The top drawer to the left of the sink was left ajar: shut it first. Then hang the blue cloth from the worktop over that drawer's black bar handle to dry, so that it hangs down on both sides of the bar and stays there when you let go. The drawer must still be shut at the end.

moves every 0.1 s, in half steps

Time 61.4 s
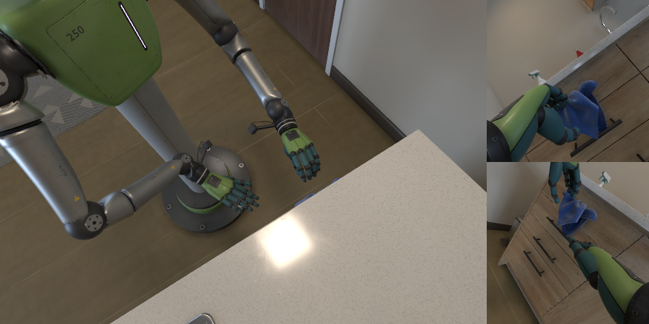C564 R460740329536591479579458455028t555604574i526641601m504653602r482645597l460622585e378662292 L515707335527564428478576561051t515486624i521420625m504420625r487420622l472418609e460676454

L496456563
L502450571
L504448570
L505454563
L504464547
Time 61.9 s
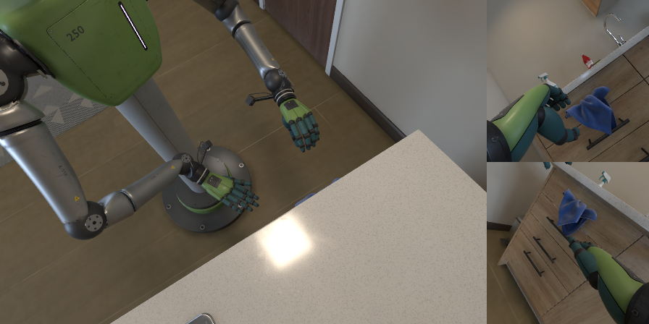C564 R460740329536591479579458455028t555604574i526641601m504653602r482645597l460622585e377662292 L516694352527564428478577561051t515486624i521420625m504420625r487420622l472418609e461667474

L504478530
L504488516
hold
hold
hold
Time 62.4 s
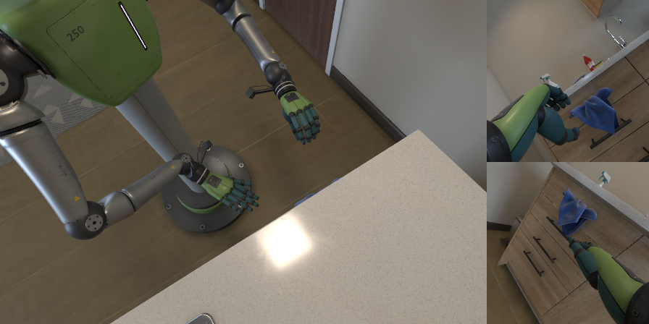C564 R460740329536591479579458455028t555604574i526641601m504653602r482645597l460622585e377662292 L516691355527564428478577560051t515486624i521420625m504420625r487420622l472418609e462664478

hold
hold
hold
hold
hold
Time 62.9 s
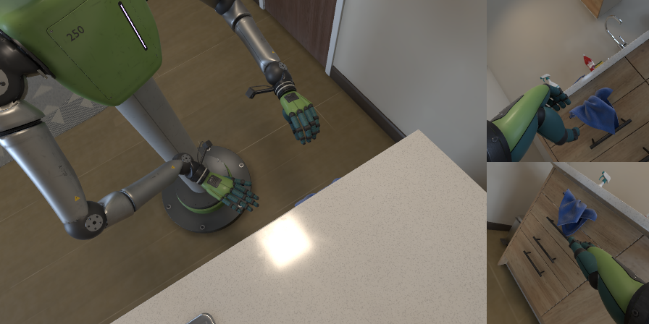C564 R460740329536591479579458455028t555604574i526641601m504653602r482645597l460622585e378662292 L516691355527564428478577560051t515486624i521420625m504420625r487420622l472418609e462664478

done
